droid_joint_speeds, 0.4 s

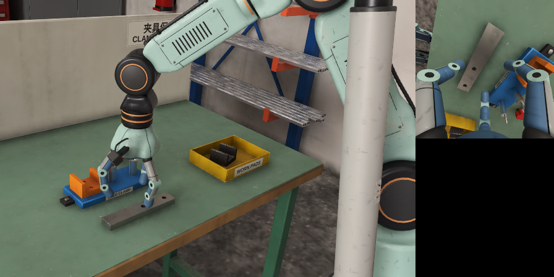R joints -38 16 105 -9 50 40, 355 283 45, 0 0 -100, 100 6 0, 81, tips 0 -49 147, 41 24 147, -42 24 147. Torso joints 145. Base. Camera -306 719 536, 66 -63 -42, -65 -75 11

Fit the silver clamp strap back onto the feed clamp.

[0.01, 0.08, 0.05, -0.02, -0.13, -0.02, 0.43, 0.000, 0.000, 0.000, 0.000, 0.000, 0.000, 0.000, 0.000, 0.000, 0.000, 0.000, 0.000, 0.000]
